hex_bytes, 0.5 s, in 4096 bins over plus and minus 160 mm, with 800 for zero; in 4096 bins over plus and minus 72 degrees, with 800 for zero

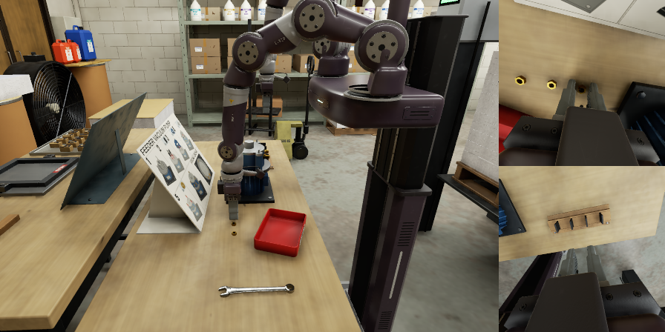R 71 295 1306, 0 100 0, -4 0 100, 20. L -53 522 818, 1 100 -1, -3 1 100, 23. Base. Camera 534, 0 40 92, 100 1 0

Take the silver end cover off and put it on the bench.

800800800800800800C9B7CB88251580080080066F800800800
